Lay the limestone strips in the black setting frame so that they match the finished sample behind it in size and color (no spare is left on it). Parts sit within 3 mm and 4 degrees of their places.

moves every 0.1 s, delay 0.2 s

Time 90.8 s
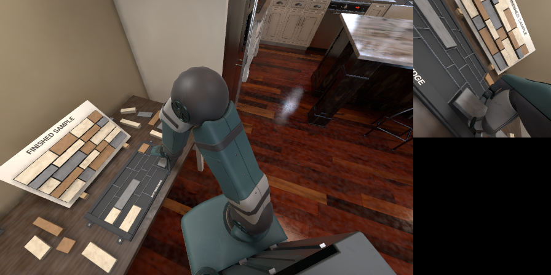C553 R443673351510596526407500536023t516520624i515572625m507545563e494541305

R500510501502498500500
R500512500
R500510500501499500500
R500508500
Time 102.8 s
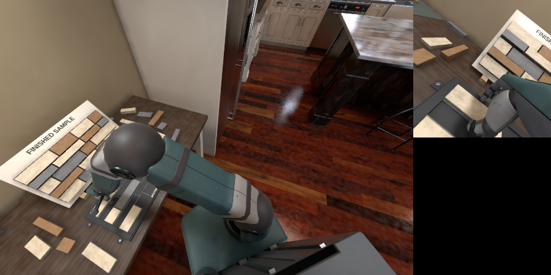C553 R381679300496599489406500535032t514514624i514578625m507544566e465557288

hold
Rm500501503
hold
hold
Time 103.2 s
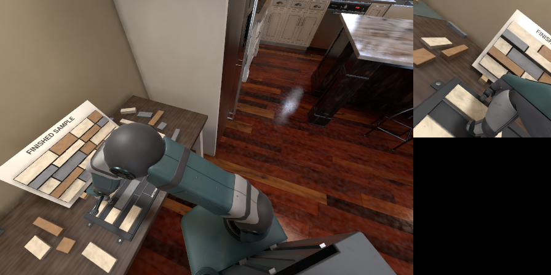C553 R381679300496599489406500535032t515514624i515579625m507543573e465557288

R500491500
R500481499t500494500i500506500
R498472497500499500500t500492500i500508500
R494468494501497499500
R484474486504492499500
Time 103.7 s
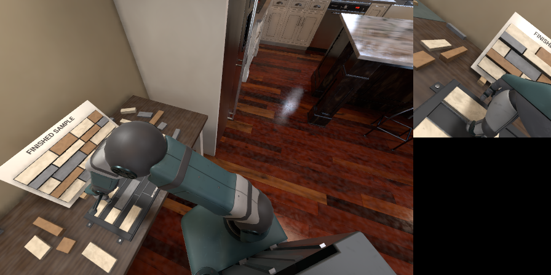C553 R381675300496599489406500535034t515513624i515581625m507544574e467555288

R475484478506487499500
R470494473507485498500
R468498470507484498500
R468500469507484499500
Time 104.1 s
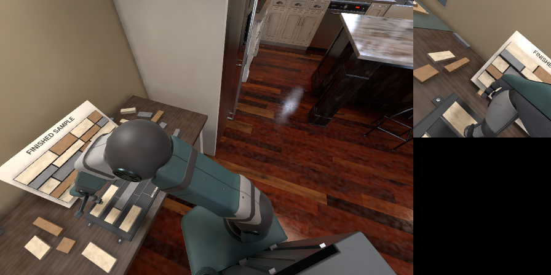C553 R375665295498600494403499525044t515506624i515587625m507544574e469552284

R468500469508484500500
R468500469508484501500
R468500469508484501500
R468500468508484502500
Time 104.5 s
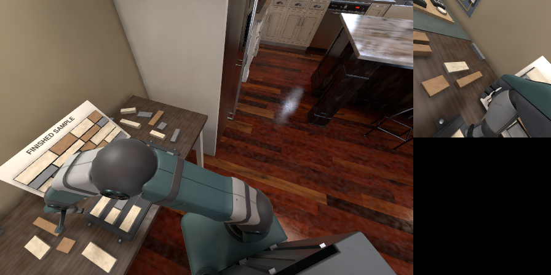C553 R362664283500600504400500501044t515506624i515587625m507544574e462559279

R467500468508484502500
R467500468508484503500
R468500469508484503500
R470500470508485504500
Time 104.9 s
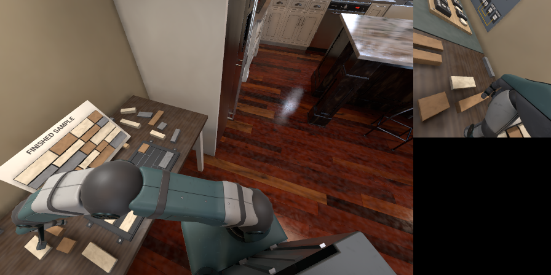C553 R348664271497599516403500477044t515506624i515587625m507544574e454569274

R473501472507487504500
R481504480505491503500
R489507488503494502500
R495505495
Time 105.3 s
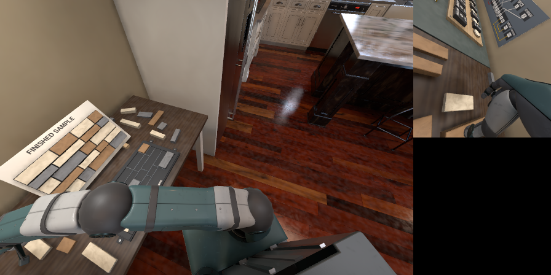C553 R335665259488596526410501457044t515506624i515587625m507544574e448582268

hold
hold
hold
R500512500500500501500
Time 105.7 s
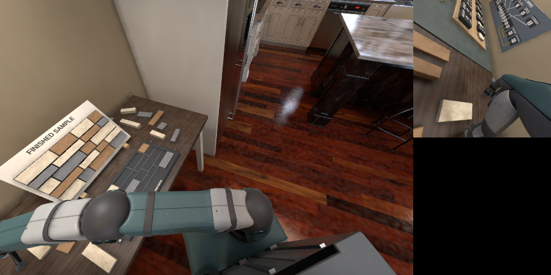C553 R332666256485595528412500452044t515506624i515587625m507544574e447587267

R499524499
R499529499
R499526500500499501500
R500523500
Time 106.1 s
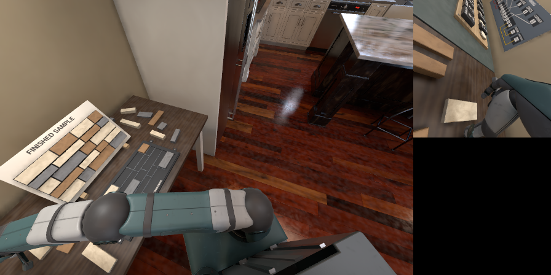C553 R332673256485595528412500452044t515506624i515587625m507544574e446590267

R500519500500500500500
R499510500497504498500
R499504501493509497500
R499500502491513496500
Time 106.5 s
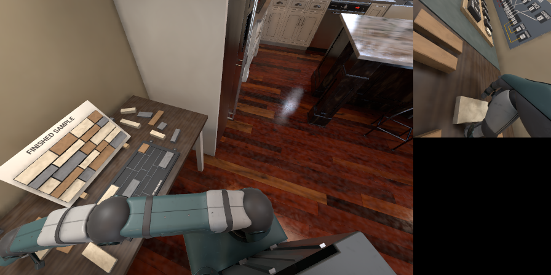C553 R331682256485595528412500452044t515506624i515587625m507544574e444596266

R499500502489514496500
R499499502489515496500
R499499502489516497500
R499500502489516498500
